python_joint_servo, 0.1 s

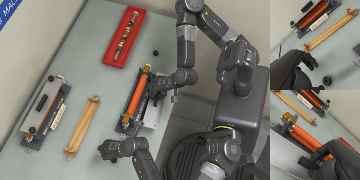R joints 129 15 -105 132 -107 82 -63, 371 1 98, 0 0 -100, 100 3 0, 11, tips 15 33 125, 24 58 126, 6 59 126, -10 43 56, -22 42 51. L joints 134 74 -124 127 65 -62 59, 466 304 74, 0 0 -100, -100 0 0, 46, tips 15 -17 124, 24 -78 126, 6 -78 125, -10 -40 66, -22 -39 60. Torso joints 180. Base. Camera 219 784 1456, 16 -49 -85, -95 -33 1
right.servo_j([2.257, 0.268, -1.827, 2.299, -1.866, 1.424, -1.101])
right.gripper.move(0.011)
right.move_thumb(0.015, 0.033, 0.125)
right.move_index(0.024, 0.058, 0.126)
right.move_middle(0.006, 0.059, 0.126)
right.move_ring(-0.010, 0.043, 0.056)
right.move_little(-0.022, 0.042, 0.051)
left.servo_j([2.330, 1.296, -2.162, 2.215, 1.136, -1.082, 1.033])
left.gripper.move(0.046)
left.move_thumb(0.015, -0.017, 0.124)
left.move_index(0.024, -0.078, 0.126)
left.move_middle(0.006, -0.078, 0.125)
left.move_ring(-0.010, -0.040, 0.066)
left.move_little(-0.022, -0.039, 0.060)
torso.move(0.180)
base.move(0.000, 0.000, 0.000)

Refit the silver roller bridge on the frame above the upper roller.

right.servo_j([2.314, 0.315, -1.786, 2.185, -1.764, 1.410, -1.263])
right.gripper.move(0.000)
right.move_thumb(0.017, 0.052, 0.118)
right.move_index(0.022, 0.047, 0.122)
right.move_middle(0.006, 0.051, 0.122)
right.move_ring(-0.011, 0.043, 0.055)
right.move_little(-0.022, 0.042, 0.050)
left.servo_j([2.328, 1.295, -2.163, 2.214, 1.134, -1.080, 1.034])
left.move_little(-0.021, -0.039, 0.060)
